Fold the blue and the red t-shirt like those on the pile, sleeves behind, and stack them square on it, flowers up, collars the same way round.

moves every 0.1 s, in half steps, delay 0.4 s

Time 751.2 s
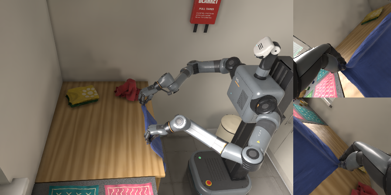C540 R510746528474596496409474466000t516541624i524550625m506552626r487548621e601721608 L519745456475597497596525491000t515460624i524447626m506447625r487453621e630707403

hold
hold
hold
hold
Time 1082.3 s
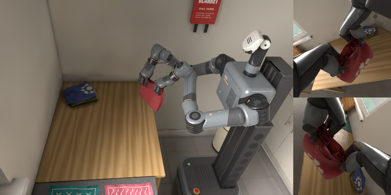C540 R511717546488598518447509416003t516534624i524554626m506554626r487548621e589721593 L531717531488598519594505535004t515468624i524448625m506447626r487451622e570692441

hold
hold
hold
B501500496
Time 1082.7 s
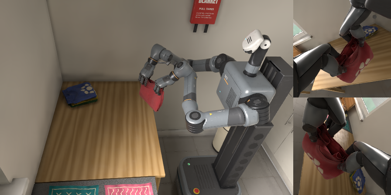C540 R511717547488598518447509416003t516534624i524554626m506554626r487548621e591714601 L531717531488598519594505535004t515468624i524448625m506447626r487451622e570692441

B506500483
B512500464
R497502503 L497500503 B515499450
R497504508 L496502506 B515499449
B512499460
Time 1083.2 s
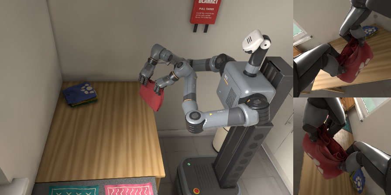C540 R511717547488598518447509416003t516534624i524554626m506554626r487548621e591714601 L531717531488598519594505535004t515468624i524448625m506447626r487451622e570692442

B507500480
R501496493 B505500497
R500496489 L502496490 B510500504
B520500504
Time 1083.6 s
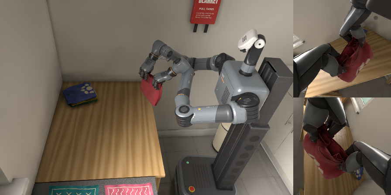C540 R512717565491598519436509424003t516534624i524554626m506554626r487548621e599714609 L530717547491598520597505523004t515468624i524448625m506447626r487451622e557692453

L494504501 B531500502
B540500500
B547500500
B554500500
